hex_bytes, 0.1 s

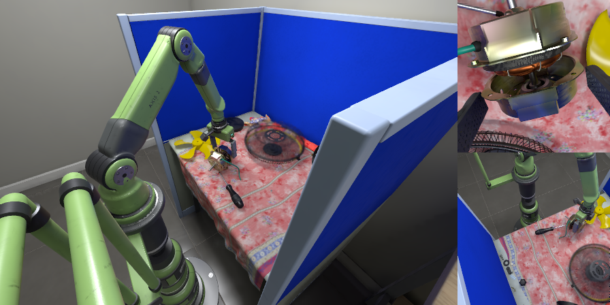R -21 564 675, 12 99 7, -79 5 60, 104. Camera 646, 0 65 76, 100 0 0

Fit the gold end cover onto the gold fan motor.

80B808854800800800000
